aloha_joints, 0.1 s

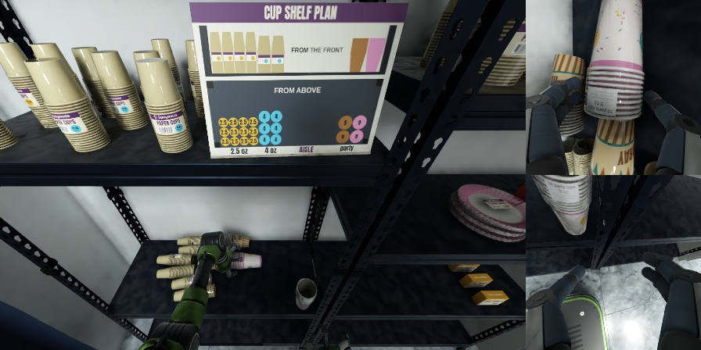R joints -5 -46 127 25 -48 70, 308 -218 675, 59 -32 -74, -10 -94 32, 81, tips 0 -50 145, 12 48 147, -12 48 147. L joints -3 18 67 13 -96 -8, 615 129 610, 47 -30 -83, -87 3 -50, 89, tips 0 53 145, 12 -53 147, -12 -53 147. Torso joints 499. Base. Head 0 38. Camera 118 0 1517, 79 0 -62, 0 -100 0
[-0.055, 0.321, 1.169, 0.226, -1.681, -0.140, 0.71, 0.000, 0.053, 0.145, 0.012, -0.053, 0.147, -0.012, -0.053, 0.147, -0.085, -0.805, 2.219, 0.435, -0.844, 1.222, 0.64, 0.000, -0.050, 0.145, 0.012, 0.048, 0.147, -0.012, 0.048, 0.147, 0.499, 0.000, 0.000, 0.000, -0.001, 0.663]

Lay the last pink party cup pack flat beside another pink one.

[-0.055, 0.321, 1.169, 0.226, -1.681, -0.140, 0.63, 0.000, 0.047, 0.145, 0.012, -0.048, 0.147, -0.012, -0.048, 0.147, -0.085, -0.805, 2.219, 0.435, -0.844, 1.222, 0.64, 0.000, -0.049, 0.145, 0.012, 0.048, 0.147, -0.012, 0.048, 0.147, 0.499, 0.000, 0.000, 0.000, -0.001, 0.664]
